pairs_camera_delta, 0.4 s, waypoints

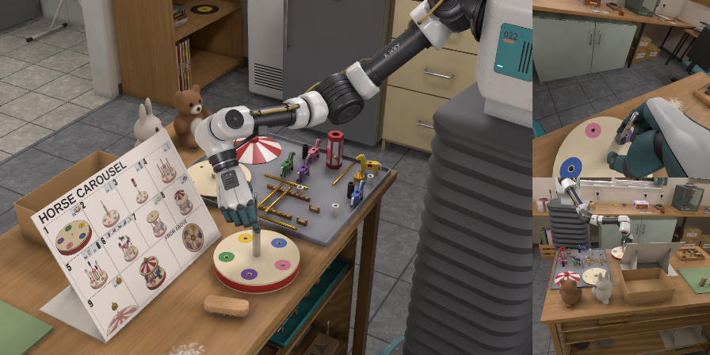R -24 102 1582, 34 77 53, 11 53 -84, 15, tips 15 26 125, 15 68 126, 7 44 74, -10 40 66, -21 39 59. Base. Camera 1860, 0 -84 -54

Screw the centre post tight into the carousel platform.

position x=+0 y=+0 z=-2 rotation rx=-0.1 ry=-14.3 rz=-9.2 grip=-1 thumb thumb_x=+0 thumb_y=+0 thumb_z=+0 index index_x=+0 index_y=+0 index_z=+0 middle middle_x=+0 middle_y=-1 middle_z=+0 ring ring_x=+0 ring_y=+0 ring_z=+0 little little_x=-1 little_y=+0 little_z=+0 | base forward=+0 left=+0 turn_left=+0.0
